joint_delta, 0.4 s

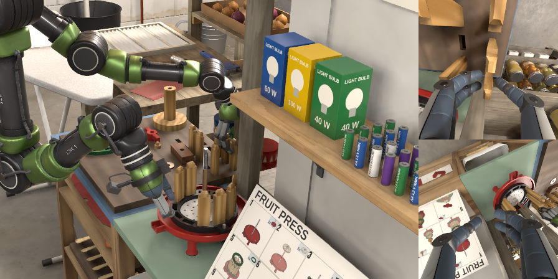R joints 58 -6 137 0 -100 -127, 330 -478 1032, 48 22 -85, 13 94 31, 22, tips 0 -20 145, 12 19 147, -12 19 146. L joints -25 43 44 -13 -49 -143, 712 -80 894, -2 -18 -98, 100 6 -3, 21, tips 0 20 145, 12 -19 146, -12 -19 146. Torso joints 681. Base. Camera -115 -1528 1773, 41 79 -46, 90 -44 3

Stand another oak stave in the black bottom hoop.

R500500500500500500499t500500500i500500500m500500500 L500498504500498500492t500497500i500506500m500504500 B500500500
